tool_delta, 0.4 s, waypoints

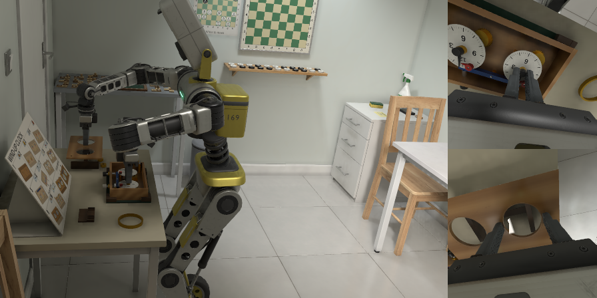R -506 772 1908, 0 100 0, -21 0 98, 73. L -272 793 1609, 0 100 0, 35 0 -94, 12. Base. Camera 854, 4 37 93, 99 -11 0

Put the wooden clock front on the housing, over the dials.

R500500500500500500490 L500500500500500500515 B500500500
